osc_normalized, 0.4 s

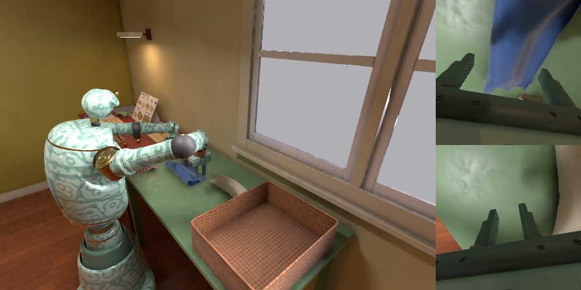R 486 -254 148, 0 -1 -100, 100 1 0, 33. L 511 31 100, 2 -23 -97, 100 1 2, 104. Base. Camera -78 -1149 819, 55 72 -43, 80 -61 0

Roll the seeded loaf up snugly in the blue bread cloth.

[0.000, 0.000, 0.000, 0.000, 0.000, 0.000, 0.39, -0.003, -0.022, -0.103, 0.000, 0.000, 0.000, -0.83, 0.000, 0.000, 0.000]
